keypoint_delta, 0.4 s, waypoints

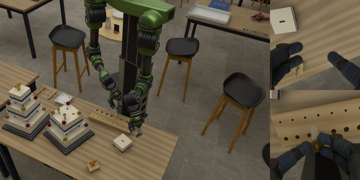R -41 1371 1358, 2 100 -2, -88 3 48, 10, tips 0 -14 144, 12 12 146, -12 14 146. L 94 1261 1036, 0 100 0, 53 0 -85, 38, tips 0 28 145, 12 -27 146, -12 -27 147. Base. Camera 2293, 5 66 75, 100 -7 0

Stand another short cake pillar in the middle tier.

R355408465487501507509500504t500516493i500486494m500486494 L500500500502500496497500504t500500500i500500500m500500500 B500500500
